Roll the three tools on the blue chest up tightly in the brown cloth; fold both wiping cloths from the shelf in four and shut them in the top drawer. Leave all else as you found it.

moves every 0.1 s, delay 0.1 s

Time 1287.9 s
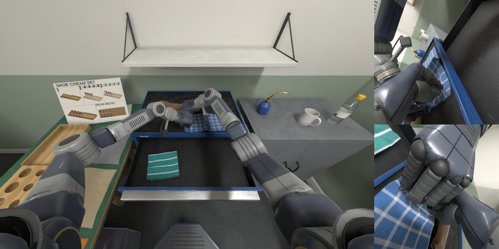C546 R501634400494590542400493500000t513548622i522547625m504550626r488547621l472549609e555594309 L503634375515591538401516500000t512458623i523453625m504449626r487449621l472447609e415587303 E500546

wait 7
Lm500501500
hold
hold
hold
hold
hold
hold
Lm500502499
hold
hold
hold
Li500498500
hold
hold
hold
hold
Lt501498499i502497501
R501498498t503507496i498496498m500499497r499506501l499505501 L500498499t500503500i501492502m500497500r500496501l500496501
R501497498t502489501i499511501m499510500r499514502l498513501 L500498499500500501500t500515501i502483503m500488501r500488501l499487501
R502496498500500499500t502477503i500519501m500519500r499524501l500524500 L500497499500500502500t500523501i501476501m500484500r500484500l500483501
R502496498t503474503i500523501m500520500r500518500l501519500 L500497498500500503500i501478501m500482500r500482500l501484499
R502496498t502479501i499518500m500513499r501509499 L500496498500500503500t501512500i500486498m500488499l501490499
R502496498500500499500t500490500m500506500r501506499l501506499 L500497498500500503500t501504500i498493499l501494499
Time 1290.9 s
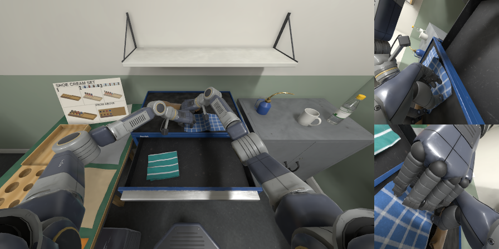C546 R502632400495591542400494500027t515527625i522567626m504570626r487569622l471572610e555593309 L502633375512592538401513500033t512479624i524430627m504431626r487430622l472429610e415584304 E500546

R502496498m500502500 L500497499t502501500i498498499
R502496498i500501500 L500496499500500502500l500498500
L500497499500500502500
R501497498 L500498498500501502500t501499500
Li499501499
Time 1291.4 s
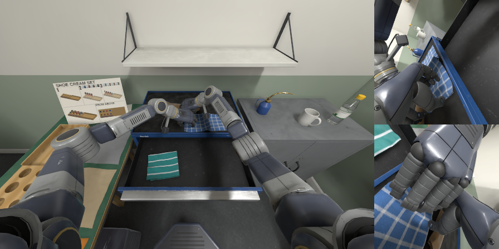C546 R502631400496591542400495500038t515520625i521573625m504573625r487574622l472576609e556593309 L502631375508592537400509500039t514481624i522426626m504427625r487427622l472424609e416582305 E500546

hold
Li499500500
hold
L500499499
R501499498500500499500
R500500499 L500501499
R499502499 L500503499
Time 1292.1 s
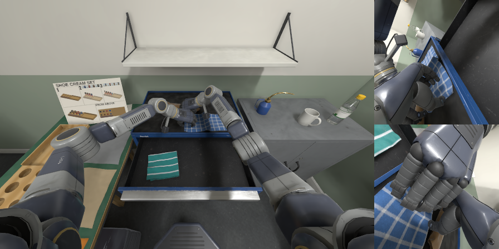C546 R502631400497591542400496500038t515520625i521573625m504573625r487574622l472576609e555593309 L502631375508592537400508500038t515480624i521426626m504427625r487427622l472424609e416582306 E500546

R498505499 L499505500
R497508499 L499507500499500499500
R496509499500500499500 L499508500
R497508499 L499508500499500499500
R498505499501500499500 L499506499
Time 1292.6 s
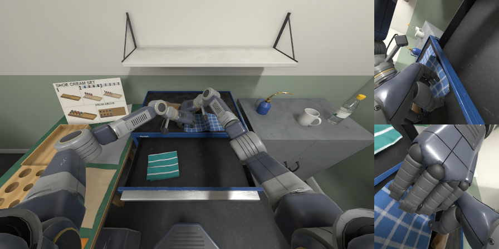C546 R501635401497591542400497500038t515520625i521573625m504573625r487574622l472576609e553592310 L501636376509593536400509500038t515480624i521426626m504427625r487427622l472424609e417585305 E500546

R498503498 L499504499
R499502498
hold
hold
L501501499500500501500
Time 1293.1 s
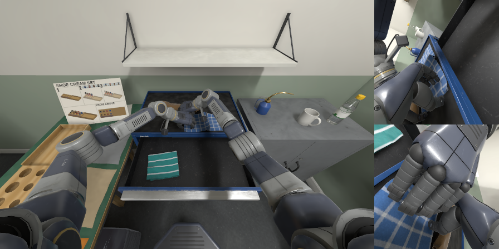C546 R500636401498590543400497500038t515520625i521573625m504573625r487574622l472576609e552592310 L501636376509593536400510500037t514479624i521426626m504427625r487427622l472424609e417586305 E500546

L501501499500500502500t501501501
L501500499500500502500
hold
Ri501501500 Lt501501500
hold
Rt500506500i500497500m500495500r500496500l500495500 Lt501495500i500505500m500504500r500505500l500504500
R502500498i500496500r500495500l500494500 L501501499i500506500m500505500r500506500l500505500
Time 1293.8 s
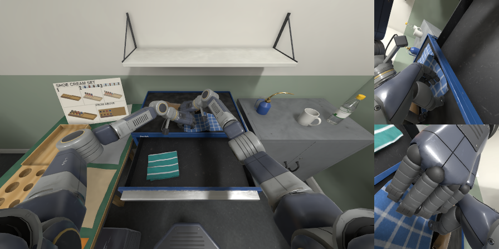C546 R500636401498590543400497500038t515520625i521573625m504573625r487573622l472576609e552592310 L501636376507593536400507500037t515479624i521427626m504427625r487427622l472424609e418585306 E500546

R504500498t500506500m500495500r500495500 L503501499500500499500i500506500r500506500l500505500
R505500498t500505500i500495500m500495500r500495500l501495500 L504501499t501494500i500506500m500505500r500506500l500505500
R504500499t500505500m500495500r500495500l501495500 L504501499500500498500t501494500i500506500m500505501r500506500l500505500
R504500499500500501500t500505500i500496500m500495500r500495500l500495500 L505501499t501494499i500506499m500505500r500506500l500505500
R504500498t500505500i500495500m500494500r500495500l500495500 L504501499500500498500t501494500i500507500m500505500r500506500l500505500e502500501
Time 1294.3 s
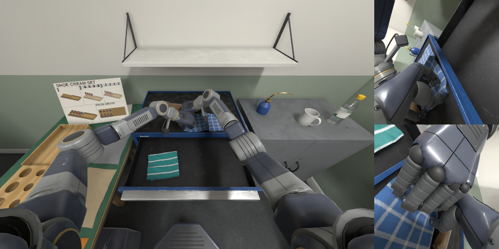C546 R502636401497590543400497500022t515529625i521568625m504565626r488565622l473567609e553593310 L502636376508593536400509500023t514473625i521436626m504435626r487437622l472433609e418586306 E500546

R504500498t500505500i500495500m500494500r500495500l500496500 L504501499500500498500t501494500i500506500m500506500r500506500l500505500e502500501
R504500498500500501500t500505500i500495500m500494500r500495500l500495500 L503500499500500498500i500505500m500505500r500506500l500505500
R504500498t500505500i500494500m500494500r500495500l500495500 L503501499500500497500t501494500i500507500m500506500r500506499l500505500
R504500499t500505500i500494500m500494500r500495500l500495500 L503501499t501494500i500506500m500506500r500506499l500505500
R504501499t500505500i500493500m500494500r500495500l500495500 L504500498500500499500t501493500i500506500m500506500r500506500l500505500
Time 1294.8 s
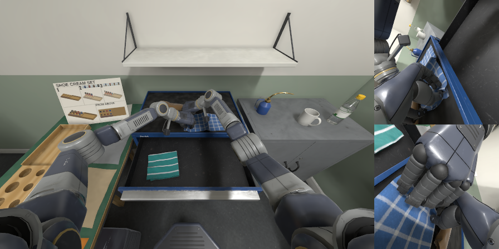C546 R503636401496590543400495500008t515536625i521562626m504556626r487558622l472559609e555594309 L504636376512592536401513500008t514466625i521444626m504443626r487446622l472440609e418586305 E500546

R504501499t500506499i500493499m500494499r500495500l500495500 L504500499t501493499i500508498m500506499r500505500l501506500
R504501499t500507499i500492499m500493499r500494500l500495500 L504500499t501492499m500506499r500505500l501506500
Rt500508499i500491499m500493499r500494500l500495500 Lm501506499l500506500
Rt499503499r500495500l500495500 Lt501488496i499506498m501503498l500505500
R502502498t499502499i500490498 Lt502479492i499511496m501505497
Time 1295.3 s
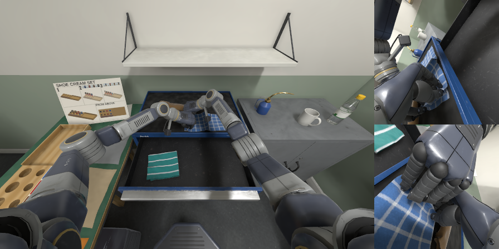C546 R504636401496590543400495500000t515539626i521557627m503552628r487549622l472552609e555594309 L505636376513592536401514500000t514464626i521449626m504450626r487453622l472449609e419587306 E500546

Rt500507498i500493498m501494497l501498500 Lt503473489i498514494m501506496
Rt501517494i499490496m501493496 L501500499t503476491i499513495m500505497
Rt502526491i499487495m501491495 Lt503475491
R501501499t503529489i499487495 Li500514494m500506497
R501501499i499488495 Lt503475490i497514494
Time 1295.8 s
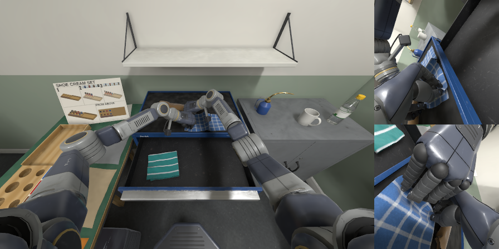C546 R505636401496590543400495500000t515537626i521551626m503550627r487547622l473549609e555594309 L505636376513592536401514500000t514461625i524450626m503449625r487453621l472451609e419587306 E500546

Rt503529489 Lm501507497
hold
Li493511495
hold
Ri499487495
